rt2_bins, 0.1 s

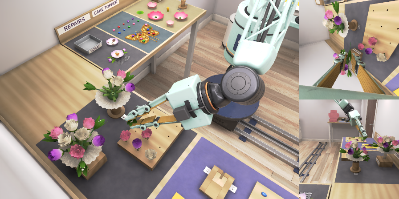R 1065 -39 205, 41 -69 -59, 6 67 -74, 19. Camera 1332 248 778, -49 -41 -77, -64 77 -1

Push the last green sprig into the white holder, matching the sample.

0 128 121 125 122 140 133 232
